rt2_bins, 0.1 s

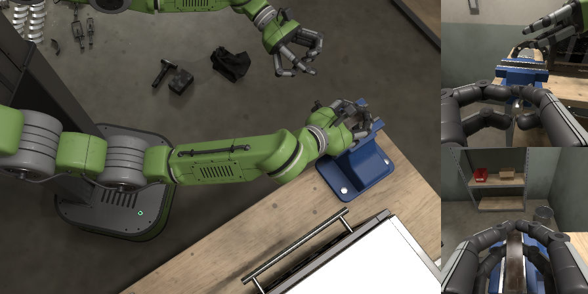R 739 45 202, 61 64 -47, 72 -69 -1, 0, tips 18 -5 146, 18 8 146, -18 8 147, -18 -9 146. L 639 169 154, 79 -59 -18, -60 -80 0, 0, tips 0 0 147, 18 -11 108, -18 -11 108, -18 11 108. Camera 532 -351 979, -7 33 -94, 98 20 0

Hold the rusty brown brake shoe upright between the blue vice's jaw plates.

0 129 131 127 128 128 128 254 128 128 128 128 128 128 128 128 128 128 128 128 128 128 128 128 128 128 255 128 128 128 128 128 128 128 128 128 128 128 128
